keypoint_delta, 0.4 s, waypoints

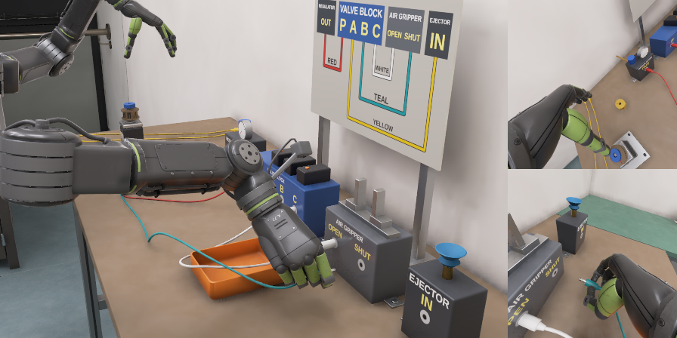R 101 460 716, 38 91 16, 40 0 -92, 2, tips 19 34 106, 19 57 108, 6 45 62, -10 44 56, -22 42 50. L -276 221 1441, 0 100 0, -97 0 -22, 96, tips 15 12 123, 21 -106 124, 4 -106 125, -13 -107 122, -28 -104 102. Base. Camera 508, 0 36 93, 100 0 0

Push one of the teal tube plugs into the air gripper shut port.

R522499511489505490485505498t501506497i501494497m500500500r500499500l500500500 L500500500 B500500500
